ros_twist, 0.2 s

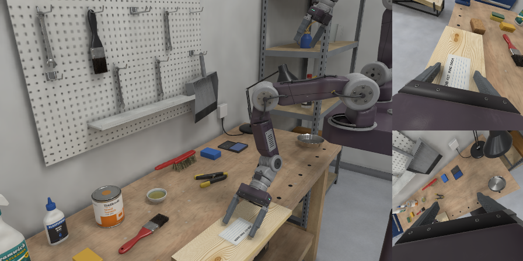R 375 -192 597, 39 17 -91, -29 -91 -30, 110. L 297 504 37, 4 77 -64, 100 -6 0, 96. Camera -130 1231 710, 60 -72 -35, -78 -63 -3

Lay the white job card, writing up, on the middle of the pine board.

right_twist: {linear: {x: -0.002, y: 0.004, z: 0.001}, angular: {x: 0.00, y: 0.00, z: 0.00}}
right_gripper: {position: 0.110}
left_twist: {linear: {x: 0.000, y: 0.003, z: -0.003}, angular: {x: 0.00, y: 0.00, z: 0.00}}
left_gripper: {position: 0.096}
